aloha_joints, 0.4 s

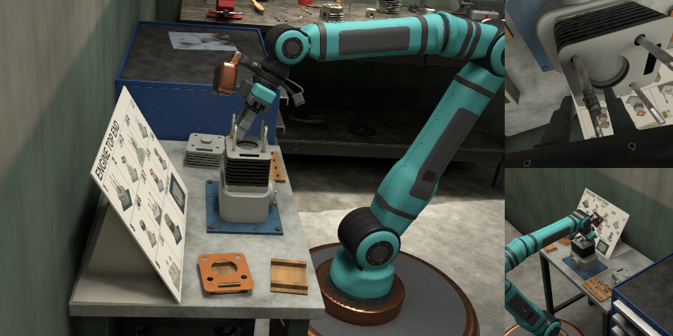R joints -6 -29 124 7 58 7, 458 65 180, 44 15 -89, 1 98 18, 40. Camera 665 1305 728, -17 -88 -45, -98 15 9
[-0.103, -0.507, 2.165, 0.126, 1.017, 0.117, 0.36]

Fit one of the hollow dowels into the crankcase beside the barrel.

[-0.116, -0.507, 2.164, 0.117, 1.018, 0.135, 0.36]
